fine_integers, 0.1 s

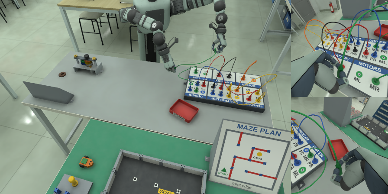R 692 -29 182, -10 48 -87, 95 -21 -22, 3, tips 15 28 90, 15 48 91, 6 38 52, -8 37 46. L 598 269 184, 2 -50 -87, -89 -41 22, 3, tips 15 -28 90, 15 -48 91, 6 -38 52, -8 -36 47. Base. Camera 1552 -367 925, -68 12 -73, 23 97 -5
69187,-2874,18207,-21226,-16125,-3026,260,1465,2782,9003,1537,4796,9108,560,3807,5250,-825,3668,4629,59769,26932,18383,22926,-13830,3914,264,1498,-2756,8969,1541,-4755,9117,566,-3805,5234,-823,-3584,4690,0,0,0

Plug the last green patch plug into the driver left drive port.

69176,-2856,18860,-21115,-16071,-3179,0,1534,3404,8748,1637,4105,8713,560,3809,5242,-823,3671,4622,59799,26973,19077,22974,-13753,4049,0,1497,-3445,8638,1640,-4072,8722,570,-3732,5315,-821,-3587,4682,1,5,0
